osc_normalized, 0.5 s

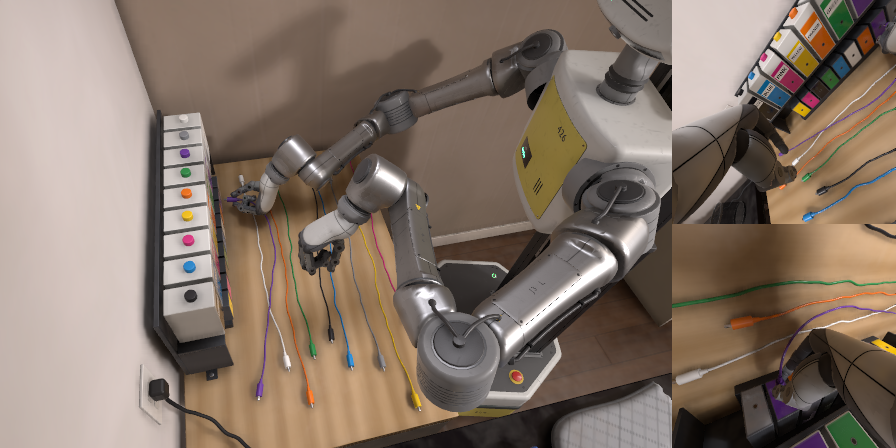R 821 -72 58, 92 -18 -36, -17 63 -76, 2, tips 16 38 134, 17 63 136, 7 49 68, -11 47 60. L 579 215 197, -7 25 -96, -97 -26 0, 11, tips 15 -31 134, 17 -70 136, 7 -47 81, -11 -43 71. Base. Camera 568 691 966, -2 -61 -79, -100 -3 4

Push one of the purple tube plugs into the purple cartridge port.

[0.033, 0.025, 0.007, -0.014, 0.070, 0.069, 1.00, 0.000, 0.000, 0.000, 0.000, 0.000, 0.000, 0.000, 0.000, 0.000, 0.000, 0.000, 0.000, 0.000, 0.000, 0.000, 0.000, 0.000, 0.000, 0.78, 0.000, 0.000, 0.000, 0.000, 0.000, 0.000, 0.000, 0.000, 0.000, 0.000, 0.000, 0.000, 0.000, 0.000, 0.000]
